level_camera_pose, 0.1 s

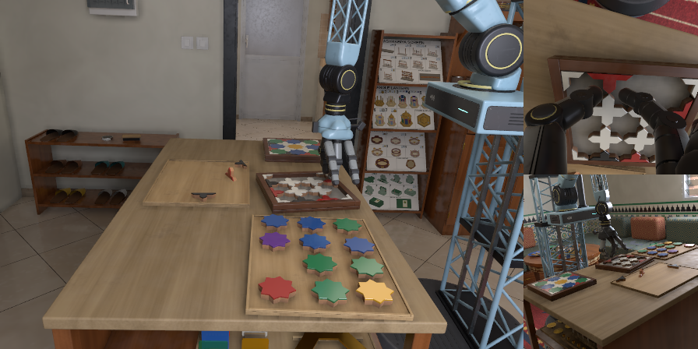R 224 404 1163, 0 100 0, 21 0 -98, 20, tips 0 -23 176, 30 124 157, 0 21 178, -30 125 157. Base. Camera 466, 1 34 94, 100 -4 0
R556601541500600500521500402020t500500500i500500500m500500500r500500500 B500500500

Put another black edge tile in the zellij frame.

R550598544500600500522500403020
